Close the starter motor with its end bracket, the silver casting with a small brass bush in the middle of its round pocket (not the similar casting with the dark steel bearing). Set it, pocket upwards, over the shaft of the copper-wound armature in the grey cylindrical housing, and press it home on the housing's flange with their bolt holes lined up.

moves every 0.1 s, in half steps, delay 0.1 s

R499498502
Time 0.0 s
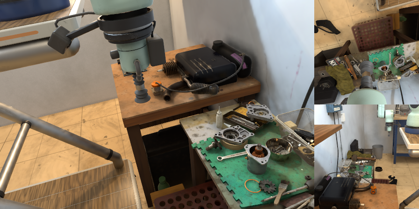C533 R490546318500600500475500597040e494407344

R509504511
R525514530
R544524548498498499500
R560534561
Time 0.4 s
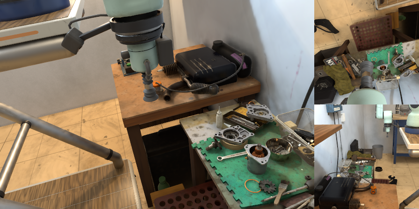C533 R494548323500600500475500597040e497408346

R568538570498500499500
R570540574496500499500
R570540574
R569540573498498499500
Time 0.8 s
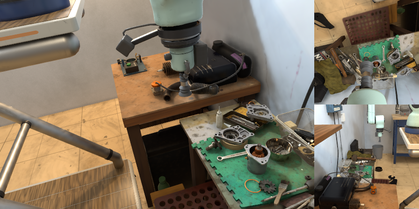C533 R509557338500600498475502597040e509416359

R569540573498498499500
R569538573498498499500
R569538573498498499500
R570540571497498498500e528554606
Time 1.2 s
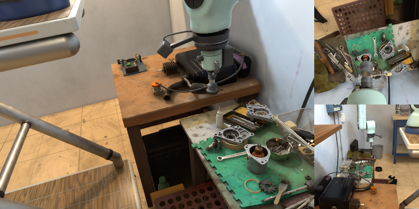C533 R523565352500600497473503596040e519426379

R571540572
R570538574
R569538573498498499500
R570540571497498498500
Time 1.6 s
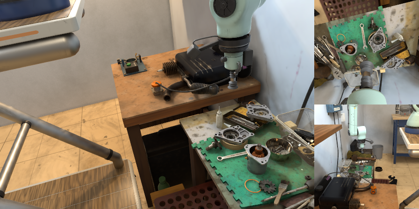C533 R540576370501600495473505596040e523439402

R570540571
R570540571498500499500
R568542570497498498500
R567544569
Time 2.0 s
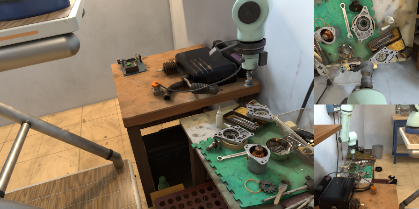C533 R554584384501600494472506596040e522454421

R559554559498498499500e487590547
R548570543
R530572526498500499500
R515562510
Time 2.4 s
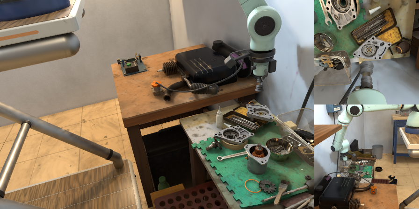C533 R568599398501600492471508595040e519473431

R506542502
hold
R498500499
hold
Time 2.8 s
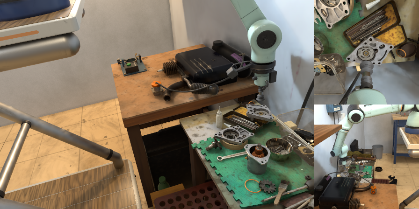C533 R570606399502600491471509595040e519484431

hold
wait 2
R498496499
hold
R498496499
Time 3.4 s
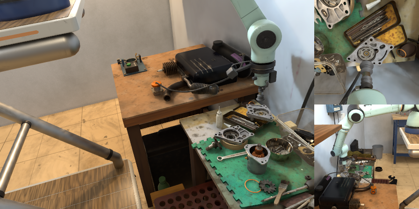C533 R569606398502600491471509595040e519483430

hold
hold
R500516500500498500460
R504534498
R502544497
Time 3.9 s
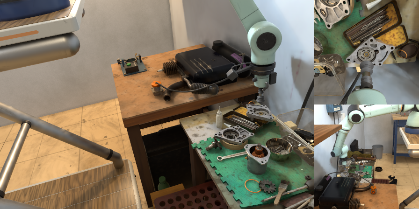C533 R570609398502600491470509595040e519485430

R502542497
R502536497
R500528497
R500520497
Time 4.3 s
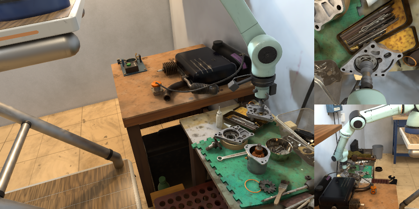C533 R571618398502600491470509595000e518494427

R500512500
hold
R497502500
R497502500501502498500
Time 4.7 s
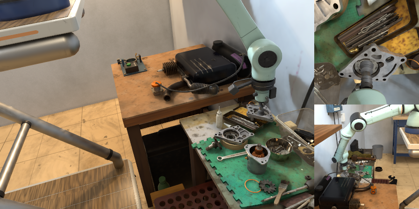C533 R571620397502600491470509595000e518498426

hold
hold
R497496500
R497490500
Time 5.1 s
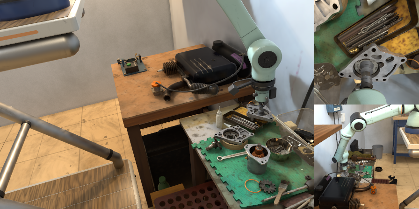C533 R571620397502600492471509595000e518498426

R498474503
R499456504
R500430503506500502500
R499412502510500502500e517410493
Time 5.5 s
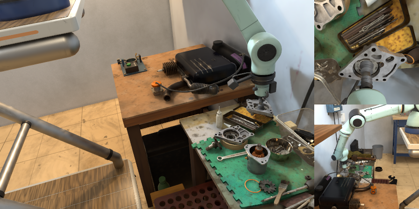C533 R570613398502600492471508595000e519492427

R500416500510500502500e513418492
R498434499509500504500
R498462499
hold
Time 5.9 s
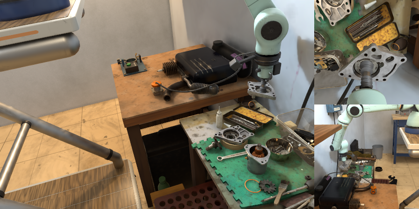C533 R571598398500600500471500596000e522475425

R499496502
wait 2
R498496499
R494494491500508500500
R487492476500522500500
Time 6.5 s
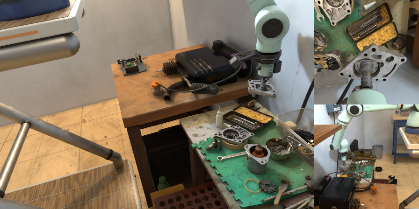C533 R570597398500600500471500596000e522474425

R483490466500532500500
R480488462500534500500
R479490461500536500500
R478492462500536500500
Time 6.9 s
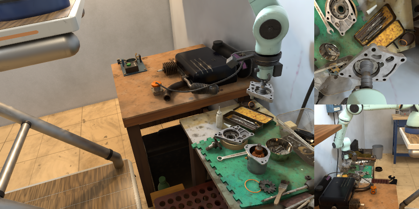C533 R567596390500600500495500600000e523471423

R479492463500536500500
R480492462500536500500
R479492461500536500500
R480494462498536499500
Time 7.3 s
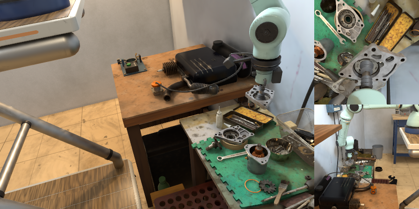C533 R562595382500600500522500597000e524469418

R479494461498536499500
R479496461500536500500e504500483
R478496462500536500500e504502483
R478498462500536500500e505500479
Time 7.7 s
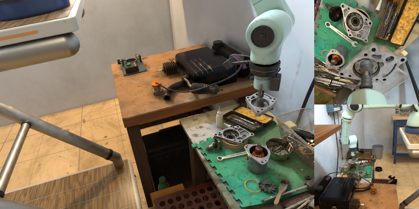C533 R558594373500600500548501588000e525468414

R480498462501536498500e504500476
R479498461500536500500e504502476
R479498461500536500500
R479500461498536499500
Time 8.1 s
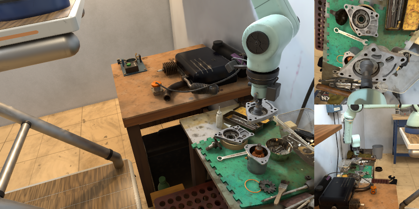C533 R554594365500600500571500571000e527468410

R479502463498536499500
R479502463500536500500
R480502462500536500500
R479504461500536500500
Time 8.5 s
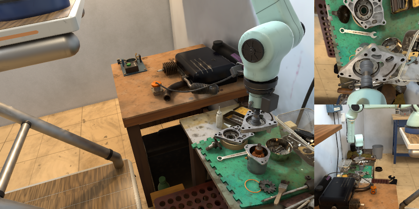C533 R550595356500600499587501549000e528469404

R478504462500536500500
R481504465498534499500
R485502472498526499500
hold
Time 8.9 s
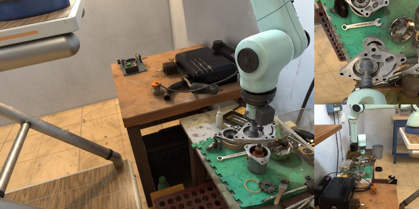C533 R546597348500600499597500524000e528471398

hold
hold
hold
R500514500e500518500
R500530500501502498500e500532497
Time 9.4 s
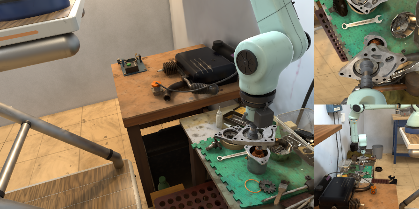C533 R545597348500600499598500522000e529471397

R497532500
R498528499
R500522500
R499518502
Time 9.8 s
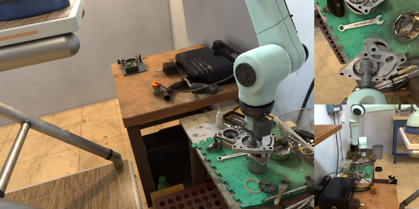C533 R545604348500600500598500521000e528478396

R499516502
R500514500
R498514499
R497514500
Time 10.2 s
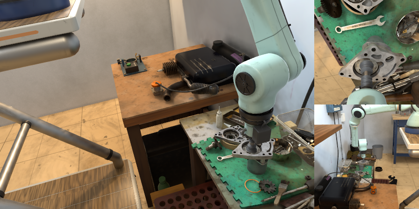C533 R546608348500600500598500521000e528482395

hold
hold
R500504500
R500498500
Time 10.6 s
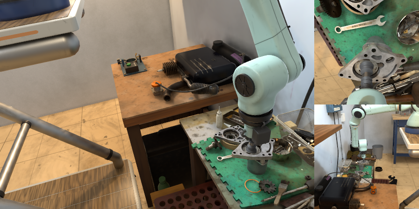C533 R545609348501600500598500521000e528482395

R499492502
R499486502
R498486499
hold
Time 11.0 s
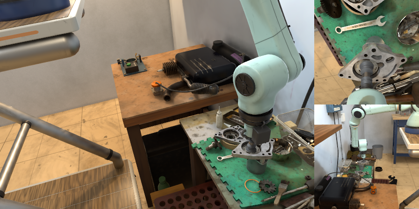C533 R545609348500600500598500521000e528482395

hold
hold
R500500500
R500508500
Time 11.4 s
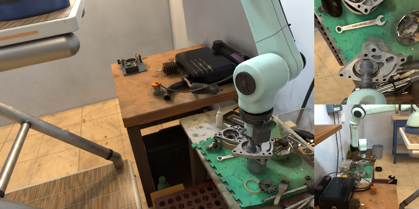C533 R545608348500600500598500521000e528481395

hold
R499502502500500500500
hold
hold
R502502501500500500530
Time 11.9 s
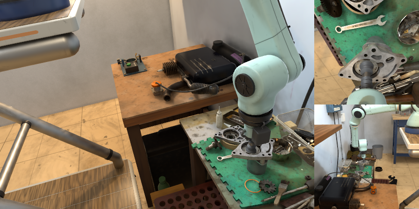C533 R545609348500600500598500521000e528482395

hold
hold
R499502502
hold
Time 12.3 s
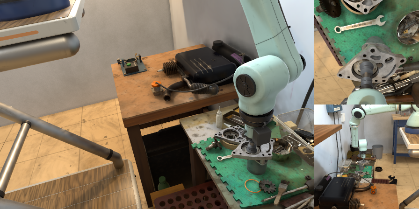C533 R546609348500600500598500521040e528482395

hold
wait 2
R497494500
R497484500
R499472502
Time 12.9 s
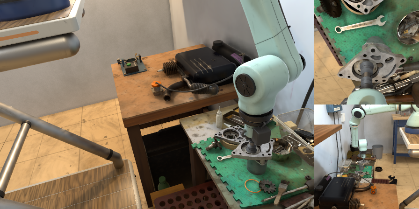C533 R545609348500600500598500521040e528482395

R500460500
R500438500
R498412499e501428520
R498406499
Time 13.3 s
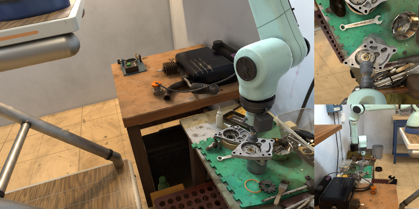C533 R546598348500600500598500521040e529474396

R499422502
R499448502
R499476502
hold
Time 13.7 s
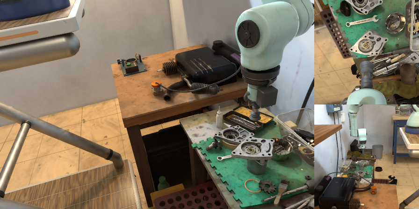C533 R545583348500600500598500521040e528460399

hold
hold
hold
hold
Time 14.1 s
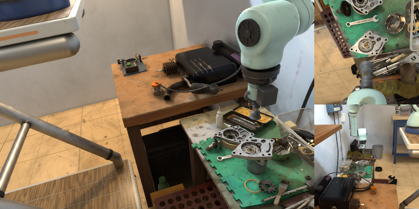C533 R546583348500600500598500521040e528459400

hold
hold
hold
hold
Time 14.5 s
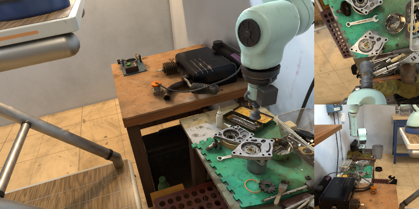C533 R546583348500600500598500521040e528459400

done
